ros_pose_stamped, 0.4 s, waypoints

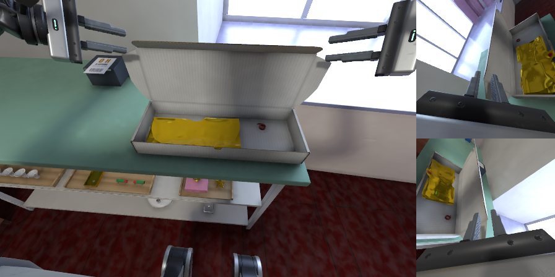R 516 -216 245, 48 80 -37, 60 1 80, 24. L 504 245 246, 51 -77 -37, -60 -1 -80, 24. Base. Camera 115 8 404, 63 7 -77, 10 -99 0
right_pose: {position: {x: 0.5158, y: -0.2155, z: 0.2447}, orientation: {x: 0.424, y: 0.712, z: 0.559, w: 0.001}}
right_gripper: {position: 0.0242}
left_pose: {position: {x: 0.5045, y: 0.2449, z: 0.2455}, orientation: {x: -0.441, y: 0.702, z: -0.560, w: 0.014}}
left_gripper: {position: 0.0242}
base: {forward: 0.0000, left: 0.0000, turn_left: 0.000}

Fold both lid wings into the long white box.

right_pose: {position: {x: 0.5283, y: -0.2579, z: 0.2324}, orientation: {x: 0.481, y: 0.709, z: 0.510, w: -0.074}}
right_gripper: {position: 0.0272}
left_pose: {position: {x: 0.5142, y: 0.2874, z: 0.2330}, orientation: {x: -0.498, y: 0.697, z: -0.513, w: -0.061}}
left_gripper: {position: 0.0283}
